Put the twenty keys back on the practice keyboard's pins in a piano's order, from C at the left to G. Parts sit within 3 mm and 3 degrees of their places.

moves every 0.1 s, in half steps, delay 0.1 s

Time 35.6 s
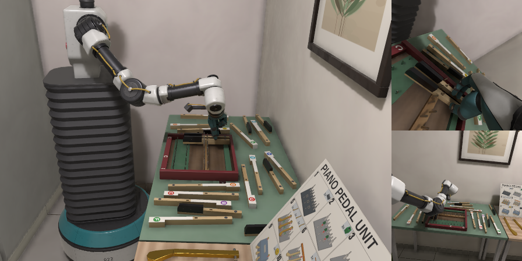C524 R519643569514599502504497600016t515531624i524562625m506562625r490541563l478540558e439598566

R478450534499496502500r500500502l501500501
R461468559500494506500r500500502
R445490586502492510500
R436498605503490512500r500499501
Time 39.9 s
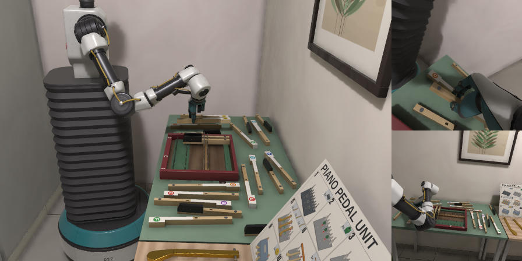C524 R496642607500600504491496600008t515535624i524557626m506558625r490540559l479540553e426614575

hold
Rr499501499l500501499
hold
R499494502
R498482500500504500500r500501499l500500499
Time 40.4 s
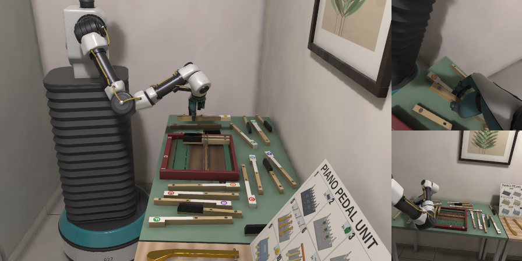C524 R497640607500600504491496600008t515535624i524557626m506558625r490541557l478541552e426613574

R499470496500512500500
R503462487500530500500
R507464480500550500500
R512474472500568500500
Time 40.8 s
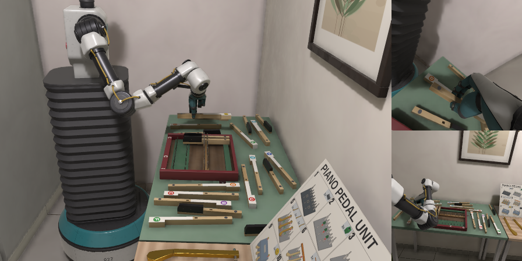C524 R497636606500600504500496600008t515535624i524557626m506558625r490542556l478541551e425612570

R515488467500580500500
R516496465500584500500
R516496465500586500500
R516496465502588500500
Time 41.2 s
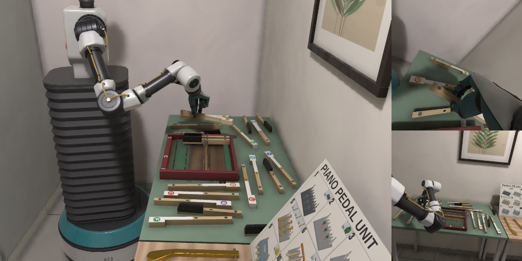C524 R500633599501600504547496588008t515535624i524557626m506558625r490542556l478541551e416608558

R516496465502588500500
R516498465502588500500
R516496467500586500500
R516498465500588500500
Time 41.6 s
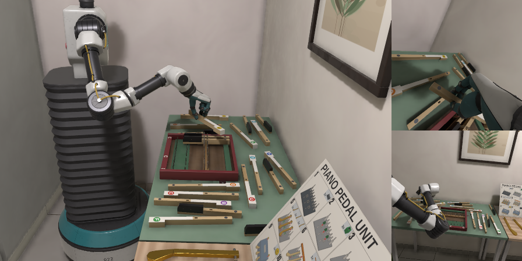C524 R503633592503600504588495548008t515535624i524557626m506558625r490542556l478541551e408609556

R518496465500588500500
R518498465502588500500
R518498465500588502500
R516500465500588502500
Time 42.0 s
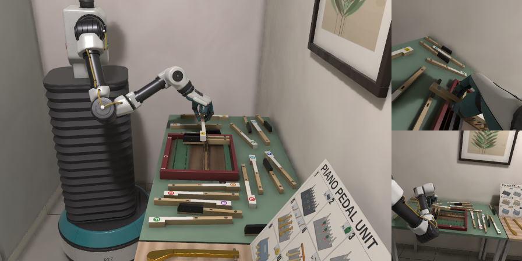C524 R507632585506600503600495492008t515535624i524557626m506558625r490542556l478541551e408618569

R516498465500588502500
R516498465500588500500
R516498465500588500500
R516498467500588500500
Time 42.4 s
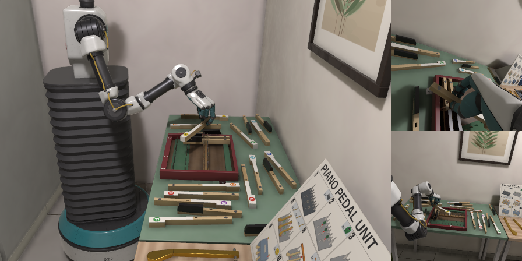C524 R510633577507600501579495439008t515535624i524557626m506558625r490542556l478541551e417623586

R516498467500586500500
R516496467500586500500
R513500470500582502500
R512510474500570500500
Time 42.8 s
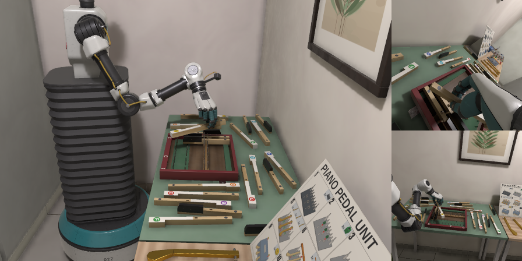C524 R514633570507600498534496406008t515535624i524557626m506558625r490542556l478541551e429620596

R508522482500552500500
R503526489498530500500
R499520496500514500500
R498512500
